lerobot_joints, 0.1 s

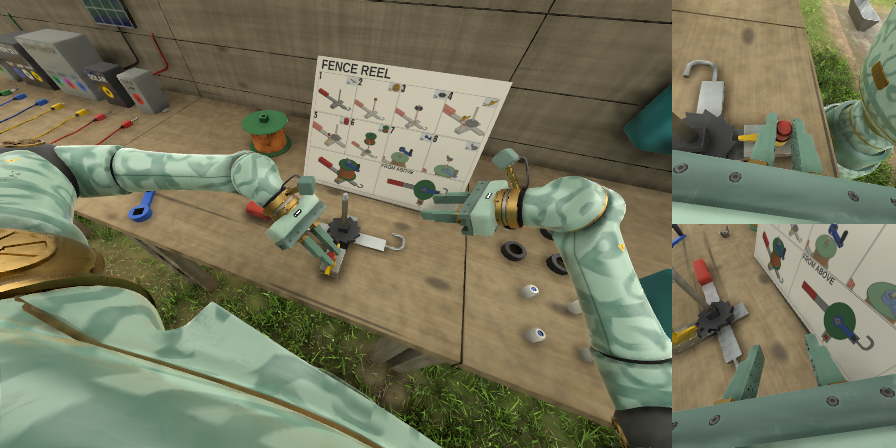R joints 52 21 -37 98 -131 84 -57, 540 -1 88, 16 80 -58, 98 -20 0, 48. L joints 59 73 -70 130 -82 54 -74, 346 146 59, -8 -79 -61, -100 10 0, 17. Torso joints 268. Base. Camera 160 35 454, 53 28 -80, 47 -88 0
{"right_j1.pos": 51.5, "right_j2.pos": 20.6, "right_j3.pos": -37.2, "right_j4.pos": 98.0, "right_j5.pos": -131.4, "right_j6.pos": 84.3, "right_j7.pos": -57.0, "right_grip.pos": 44, "left_j1.pos": 59.4, "left_j2.pos": 72.7, "left_j3.pos": -70.1, "left_j4.pos": 129.7, "left_j5.pos": -82.4, "left_j6.pos": 54.2, "left_j7.pos": -73.9, "left_grip.pos": 15, "t1.pos": 268.1, "forward.pos": 0.0, "left.pos": 0.0, "turn_left.pos": 0.0}

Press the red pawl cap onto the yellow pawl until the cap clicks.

{"right_j1.pos": 51.5, "right_j2.pos": 20.5, "right_j3.pos": -37.2, "right_j4.pos": 98.0, "right_j5.pos": -131.4, "right_j6.pos": 84.2, "right_j7.pos": -57.1, "right_grip.pos": 44, "left_j1.pos": 59.3, "left_j2.pos": 72.6, "left_j3.pos": -70.1, "left_j4.pos": 129.7, "left_j5.pos": -82.4, "left_j6.pos": 54.2, "left_j7.pos": -74.0, "left_grip.pos": 0, "t1.pos": 268.1, "forward.pos": 0.0, "left.pos": 0.1, "turn_left.pos": 0.0}
